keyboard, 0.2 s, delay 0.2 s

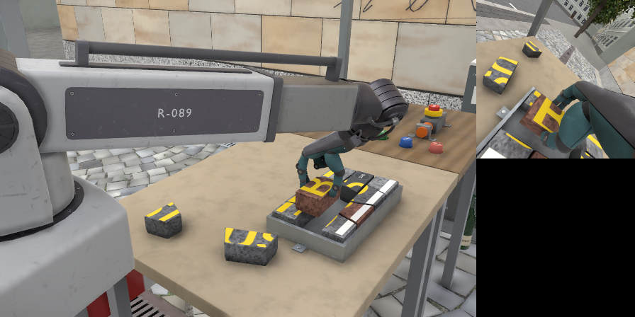R 161 424 794, 0 100 1, -78 -1 62, 50, tips 15 14 122, 23 79 123, 6 78 123, -8 28 64, -17 31 57. Base. Camera 533, -1 41 91, 100 2 0

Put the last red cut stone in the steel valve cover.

> f1 s1 x15
